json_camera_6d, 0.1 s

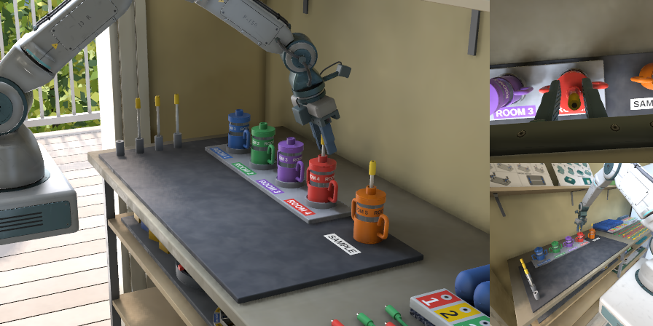R 177 -38 1648, 31 84 44, 44 29 -85, 26. Base. Camera 656, 0 -95 -33
{"arm": {"position": [0.177, -0.038, 1.648], "rotation": [0.843, -0.458, 0.283, 0.441, 0.286, -0.851], "gripper": 0.026}, "base": [0.000, 0.000, 0.000]}

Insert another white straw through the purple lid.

{"arm": {"position": [0.177, -0.053, 1.642], "rotation": [0.843, -0.458, 0.283, 0.441, 0.286, -0.851], "gripper": 0.026}, "base": [0.000, 0.000, 0.000]}
